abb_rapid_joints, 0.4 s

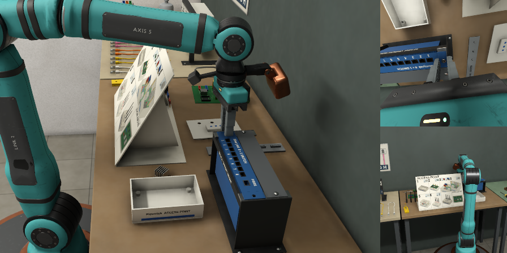R joints -27 -12 106 -2 84 -19, 490 216 150, 4 -1 -100, -73 69 -4, 17. Base. Camera 847 -574 660, -43 74 -51, 85 53 5
MoveAbsJ [-27.5,-11.9,106.2,-1.6,83.9,-19.0], vmax, fine, tool0;
g_MoveTo 17.3;
Set_base [0.0,0.0,0.0];

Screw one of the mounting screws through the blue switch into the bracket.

MoveAbsJ [-27.3,-12.1,106.4,-1.2,83.4,-71.9], vmax, fine, tool0;
Set_base [0.1,0.0,0.0];
